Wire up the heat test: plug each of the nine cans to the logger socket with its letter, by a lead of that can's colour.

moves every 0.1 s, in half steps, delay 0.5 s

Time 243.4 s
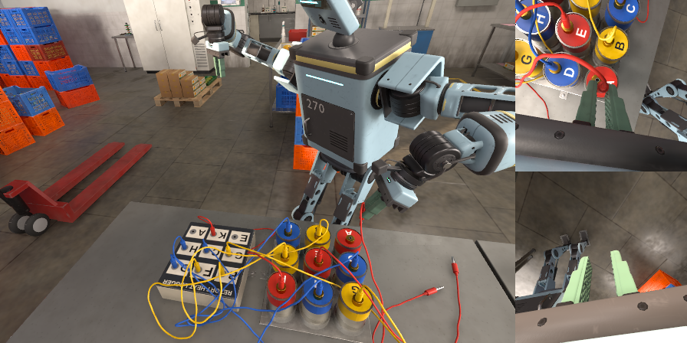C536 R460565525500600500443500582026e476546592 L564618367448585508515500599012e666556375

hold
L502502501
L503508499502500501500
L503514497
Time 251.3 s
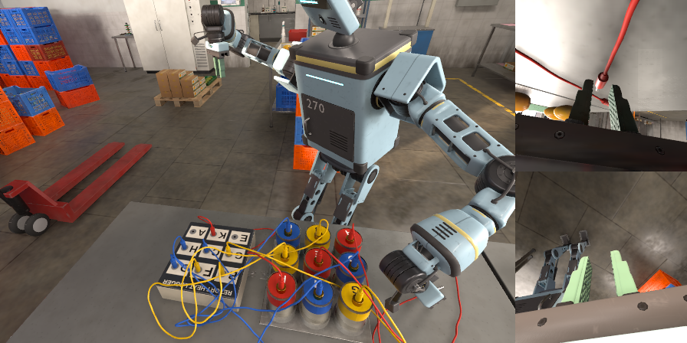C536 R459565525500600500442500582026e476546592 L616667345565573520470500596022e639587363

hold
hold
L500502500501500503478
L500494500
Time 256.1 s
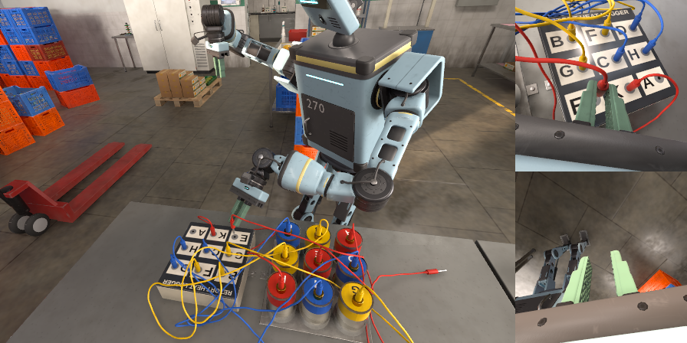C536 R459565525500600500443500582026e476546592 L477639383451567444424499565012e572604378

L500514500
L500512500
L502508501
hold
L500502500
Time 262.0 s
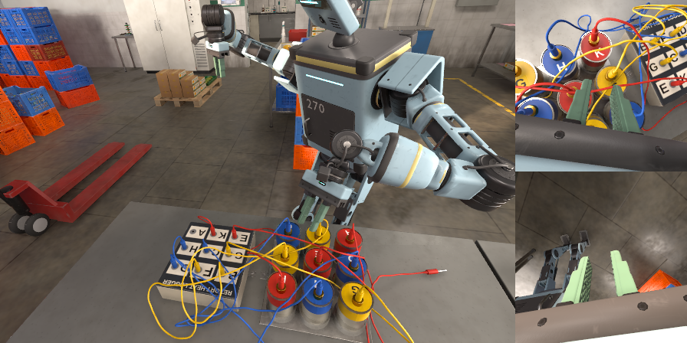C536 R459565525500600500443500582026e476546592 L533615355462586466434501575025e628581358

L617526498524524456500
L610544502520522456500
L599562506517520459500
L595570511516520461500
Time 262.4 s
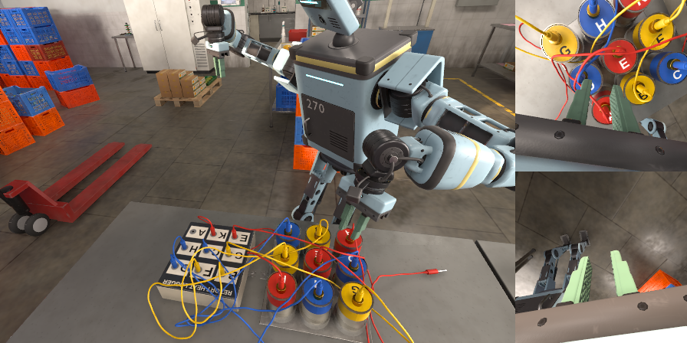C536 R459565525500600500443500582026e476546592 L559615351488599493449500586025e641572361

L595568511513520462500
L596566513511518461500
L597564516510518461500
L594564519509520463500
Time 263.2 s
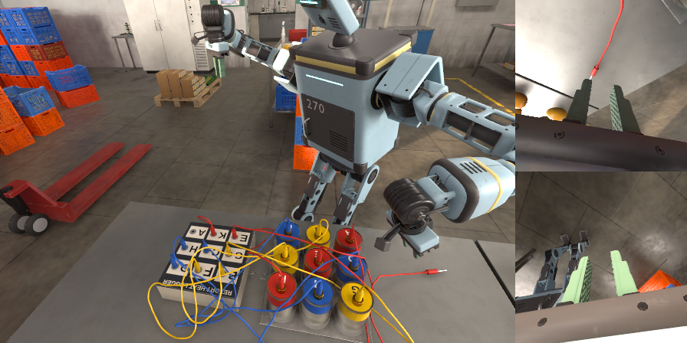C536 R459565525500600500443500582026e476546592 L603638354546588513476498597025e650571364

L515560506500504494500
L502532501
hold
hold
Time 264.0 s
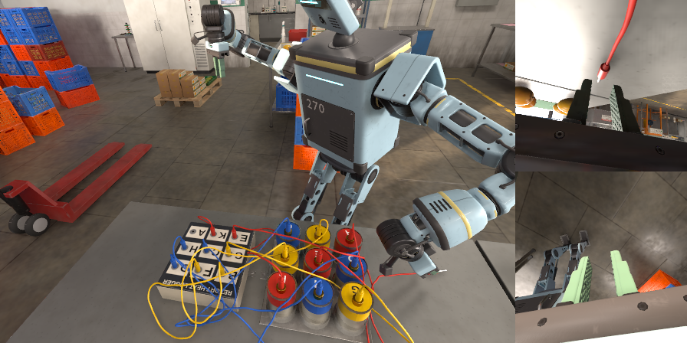C536 R459565525500600500442500582026e476546592 L622662359570571509490498599025e647580364

L516520502
L508514501
L504512502
L500512500
L500510500
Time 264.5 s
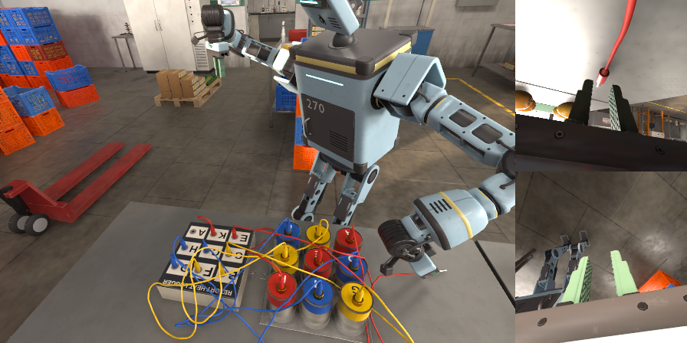C536 R459565525500600500442500582026e476546592 L624667360568573506492499600022e648581365

hold
hold
hold
L500504500499500502478
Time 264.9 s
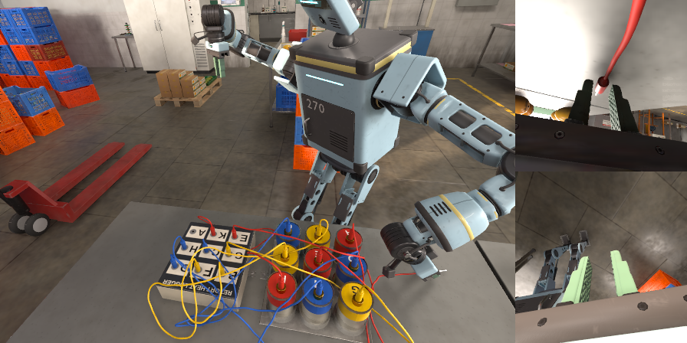C536 R459565525500600500443500582026e476546592 L626670360568573506491500600022e648582365

L500496500
L497468501
L493434501501500503500
L476414505501498509500
L458410509498494514500
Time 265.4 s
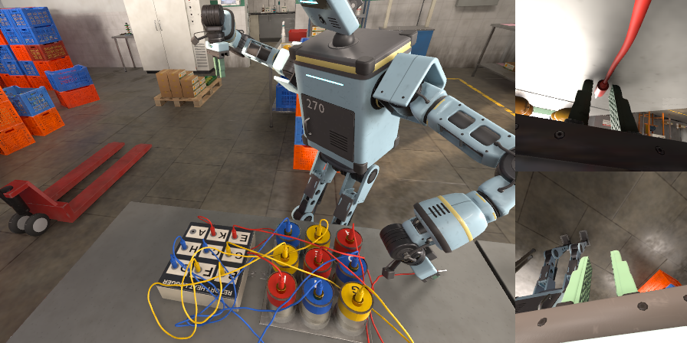C536 R459565525500600500443500582026e476546592 L626670360568573506491500600022e647582365

L437416511498492521500
L423424514498492527500
L416430515497490529500
L416432515497490529500
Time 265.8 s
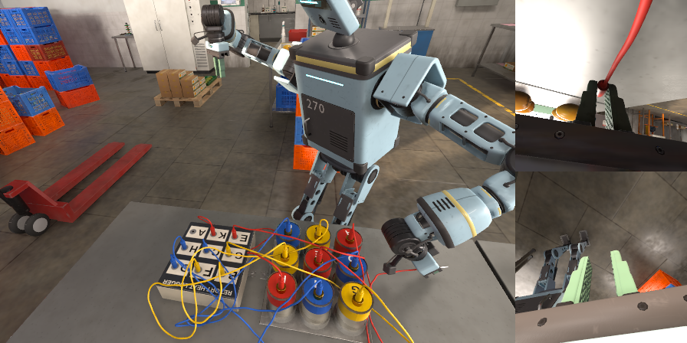C536 R459565525500600500442500582026e476546592 L625661360567574506491500600012e651575365

L414432515495490528500
L414430515495490528500
L416430515495490528500
L419428514495490528500
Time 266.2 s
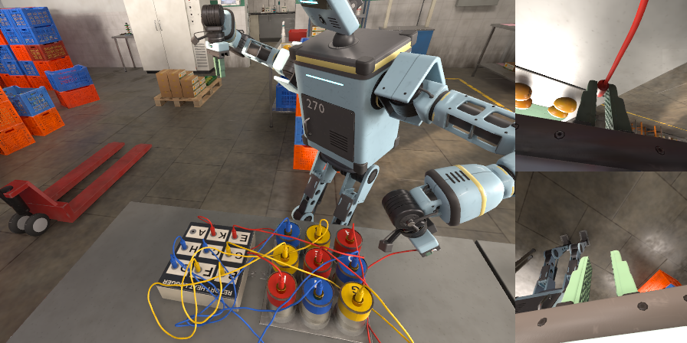C536 R459565525500600500443500582026e476546592 L610643363552585507486500599012e653569366

L414432515492490529500
L408436514492490531500
L401446516491490533500e449510481
L396456516490488535500e447510482
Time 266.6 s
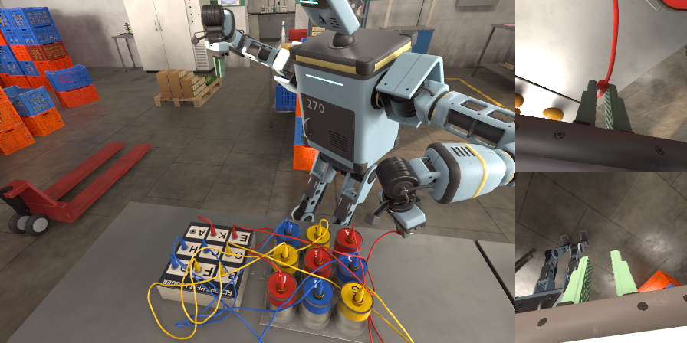C536 R459565525500600500443500582026e476546592 L591628366532594507478500598012e650569364

L391470518487488536500e440516484
L387480517487488536500
L385488516487488538500
L385490518485488537500
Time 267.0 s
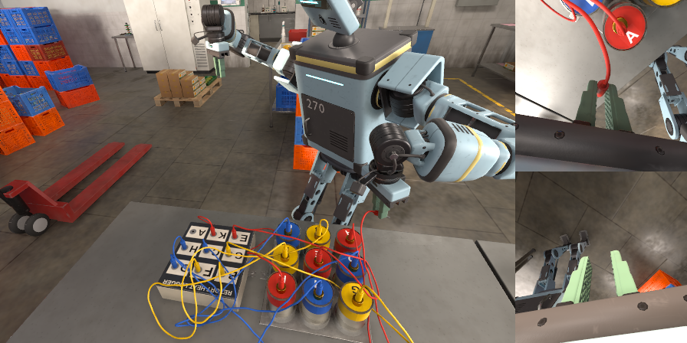C536 R459565525500600500443499582026e476546592 L572614369510599503471500596012e641571360

L385492518483488536500
L385492516482486538500
L386494514482486538500
L386498514481488536500
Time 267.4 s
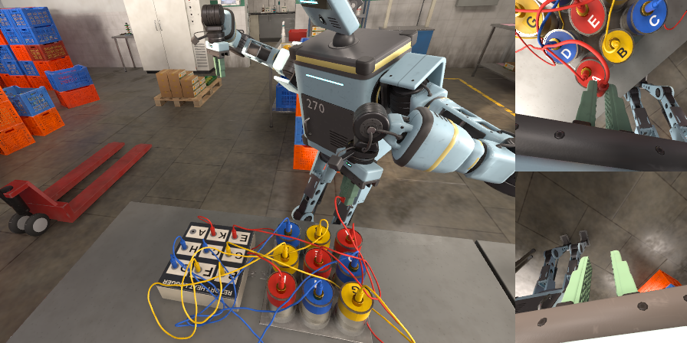C536 R459565525500600500443499582026e476546592 L548608373484599494462500593012e626576357

L388506515480488533500
L390514515481488531500
L392520516485490526500e421532528
L395524518487494521500e422526533
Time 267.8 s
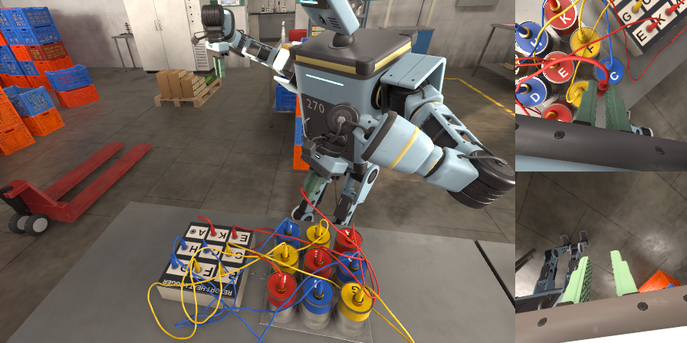C536 R459565525500600500442499582026e476546592 L524606376460589479453500588012e609583358

L395526518491496511500e420520536
L397528518496498505500e416514541
L397526520e418508547
L397528520e419504551
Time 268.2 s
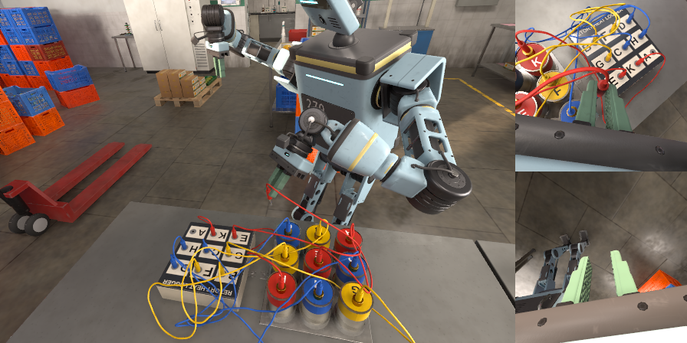C536 R459565525500600500443499582026e476546592 L499607380443574464446499584012e591590363

L397526520e421498556
L397532518e424498560
L400536517e428496566
L409550517e435500569
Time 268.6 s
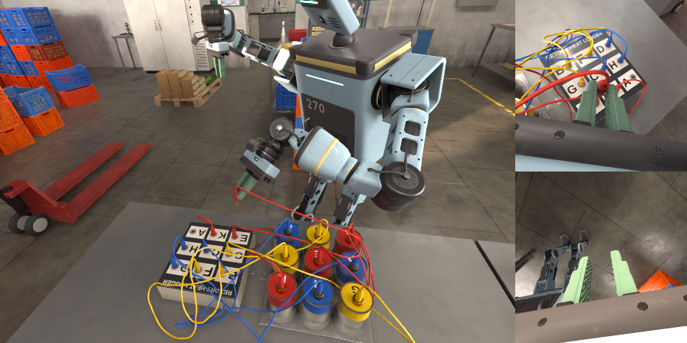C536 R459565525500600501443499582026e476546592 L477612384439567459443499582012e573593371

L435570510e457512558
L464590505
L487586501
L498564499
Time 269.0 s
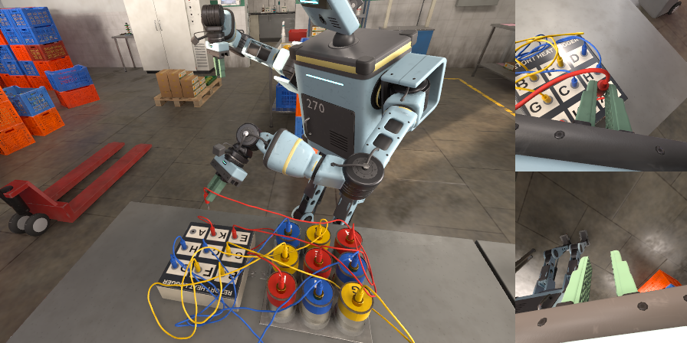C536 R459565525500600500442499582026e476546592 L454618388439567459443499582012e556593385

L502536496
L501514498
hold
hold
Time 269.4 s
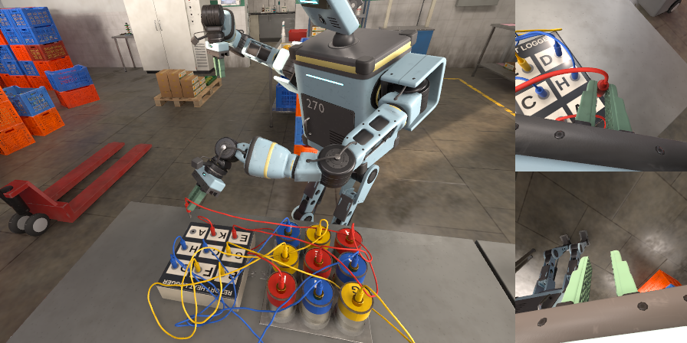C536 R459565525500600500442500582026e476546592 L442633390439567459444500583012e550597395

hold
hold
L501504498
L502514496501500498500
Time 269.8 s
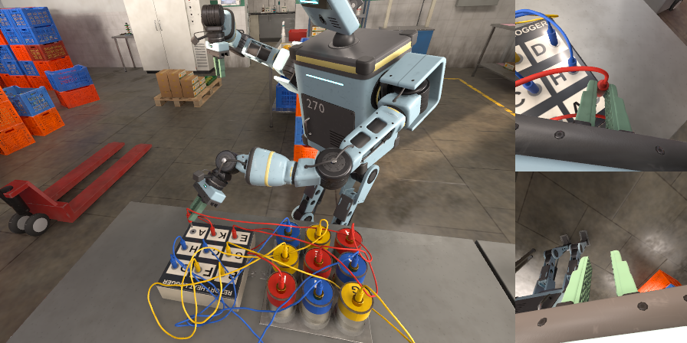C536 R459565525500600500442500582026e476546592 L442640390439567459444500583012e550599396

L500520494
L500518496
L501512498
L500510500
L500508500
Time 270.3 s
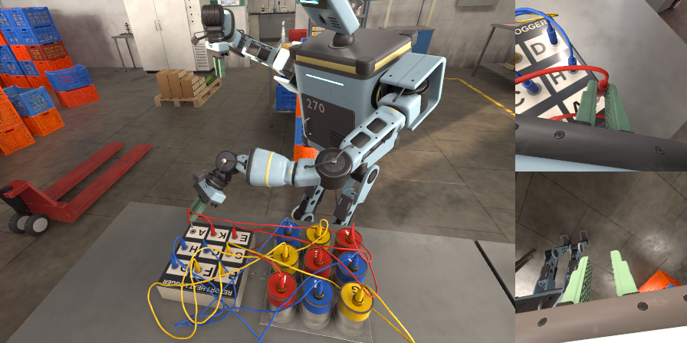C536 R459565525500600500443500582026e476546592 L442641390439568459444500583012e550599396

hold
hold
hold
L500504500
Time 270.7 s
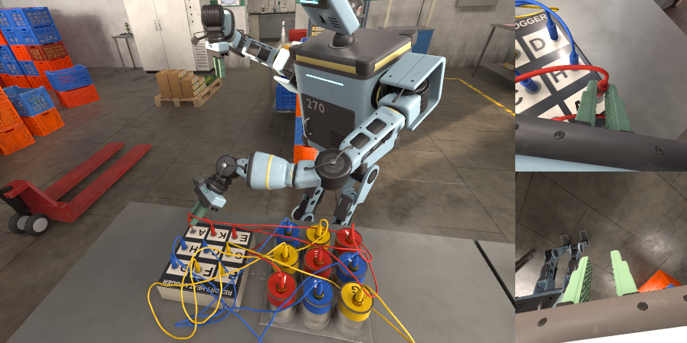C536 R459565525500600500443500582026e476546592 L442644389439568459444500583012e550600397

L500508500
L502510501
L502510501
L500512500
L502512501
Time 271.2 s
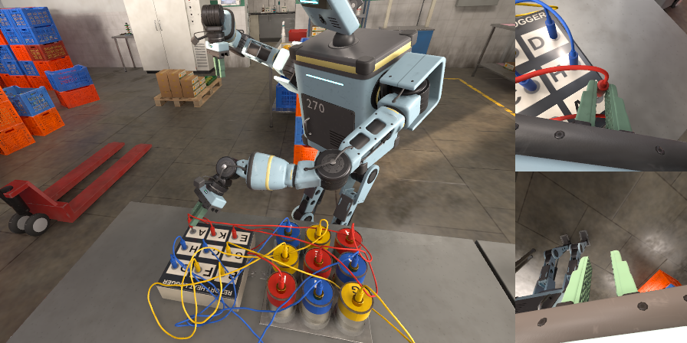C536 R459565525500600500443500582026e476546592 L442645389439568459444500583012e550600397

L502512501
L500514500
L500514500
L502514501
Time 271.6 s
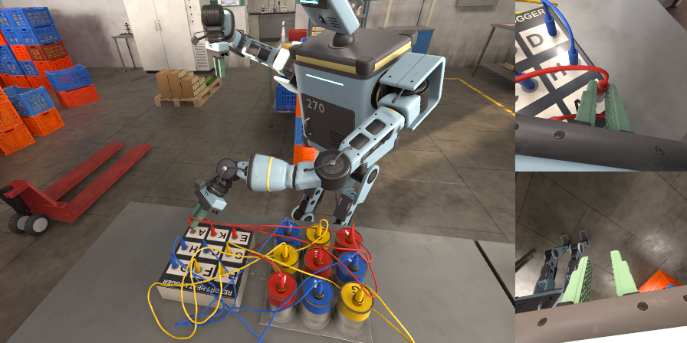C536 R459565525500600500443500582026e476546592 L442647389439568459444500583012e550601398

L502518501
L500522500
L500522500
L500520500
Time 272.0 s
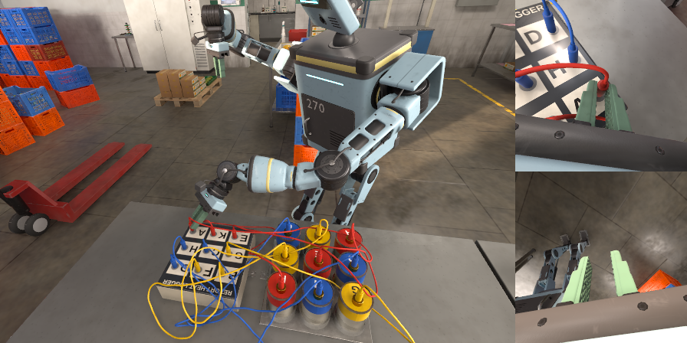C536 R460565525500600500442500582026e476546592 L442649389439567458444500583012e550602399

L500518500
L500518500
L500520500
L500524500
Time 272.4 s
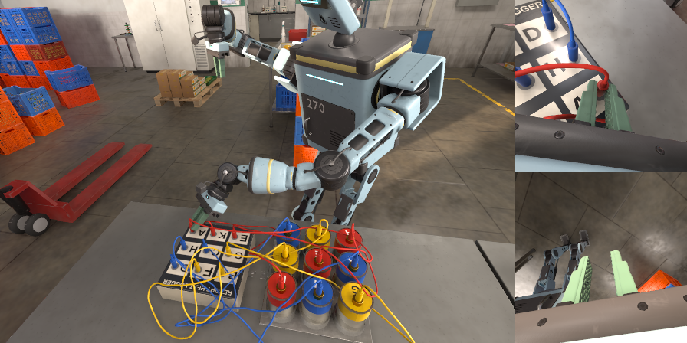C536 R460565525500600500442500582026e476546592 L442651389439567458444500583012e550603400

L500528500
L501532498
L501534498
hold
